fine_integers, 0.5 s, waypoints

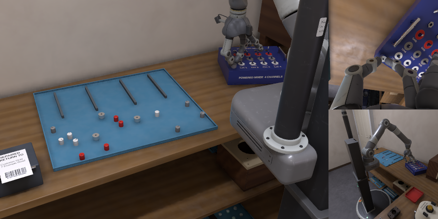R 614 -102 908, 1 -5 -100, 36 -93 5, 7, tips 0 -16 176, 30 125 157, 0 14 178, -30 124 158. Base. Camera -567 600 1549, 79 -28 -55, -33 -94 0
61431,-10241,90762,30418,5649,53,733,0,-1633,17584,3034,12519,15650,0,1430,17810,-3034,12359,15806,0,0,0

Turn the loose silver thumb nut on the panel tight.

61422,-10217,89768,30791,3451,125,754,0,-1691,17587,3034,12515,15654,0,1441,17802,-3034,12507,15732,-1,0,-2
